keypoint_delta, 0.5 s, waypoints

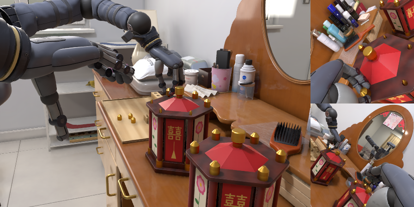R -94 140 413, 31 86 40, 53 -50 68, 96, tips 15 -12 123, 21 106 124, 4 106 125, -13 107 122, -28 104 102. L 43 262 892, 3 100 0, -89 3 45, 9, tips 15 -35 124, 24 -60 125, 6 -59 125, -10 -43 56, -22 -42 51. Base. Camera 462, 0 32 95, 100 -1 0

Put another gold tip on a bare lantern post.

R500500500t500500500 L500505500508499496492500504t501492497i499505498m500504498r500500500l501501501 B500500500
